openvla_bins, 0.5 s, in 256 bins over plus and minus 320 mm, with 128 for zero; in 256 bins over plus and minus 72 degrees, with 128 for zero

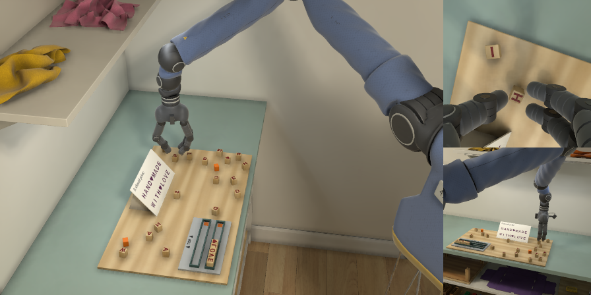R -162 -1 1868, 2 83 56, 99 -7 7, 22, tips 0 -23 177, 15 21 178, -15 22 179. Base. Camera 1920, 1 -82 -57

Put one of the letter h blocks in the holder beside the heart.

128 130 130 128 127 127 37 128 128 128 128 128 128 128 128 128 128 128 128
